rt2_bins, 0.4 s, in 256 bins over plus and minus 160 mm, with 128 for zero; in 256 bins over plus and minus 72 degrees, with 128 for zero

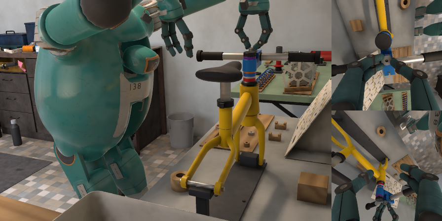R 318 -49 391, 16 22 -96, -81 59 0, 58, tips 0 -38 145, 12 37 147, -12 37 147. L 468 127 386, 0 0 -100, -99 16 0, 12, tips 0 16 145, 12 -14 146, -12 -12 145. Base. Camera 743 -920 522, -47 83 -30, 88 47 -6

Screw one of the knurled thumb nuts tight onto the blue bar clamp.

0 128 128 128 128 128 128 139 128 128 128 128 128 128 128 128 128 128 129 128 127 128 84 216 128 134 129 128 123 129 128 123 129 128 128 128
